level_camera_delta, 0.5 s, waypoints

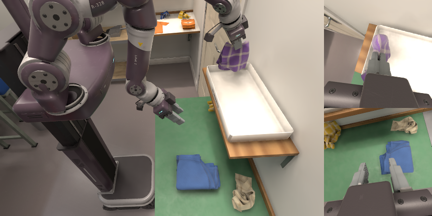R 31 532 448, 62 78 1, 2 0 -100, 44. L 272 366 662, 44 84 31, 16 27 -95, 3. Base. Camera 1653, -5 73 68, 100 7 0

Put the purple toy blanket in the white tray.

R500500500 L511517500500500500497 B500500500
